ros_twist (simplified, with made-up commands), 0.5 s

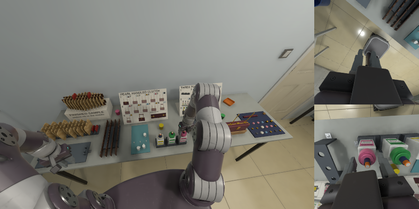R 404 -323 140, 1 0 -100, -3 100 0, 60. L 305 362 300, 0 0 -100, 31 -95 0, 22. Base. Camera 21 -20 914, 67 -17 -73, -24 -97 0

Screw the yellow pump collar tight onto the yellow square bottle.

right_twist: {linear: {x: -0.030, y: -0.100, z: 0.097}, angular: {x: 0.00, y: 0.00, z: 0.79}}
right_gripper: {position: 0.060}
left_twist: {linear: {x: 0.000, y: 0.001, z: 0.000}, angular: {x: 0.00, y: 0.00, z: 0.00}}
left_gripper: {position: 0.022}
cmd_vel: {linear: {x: 0.000, y: 0.000}, angular: {z: 0.000}}
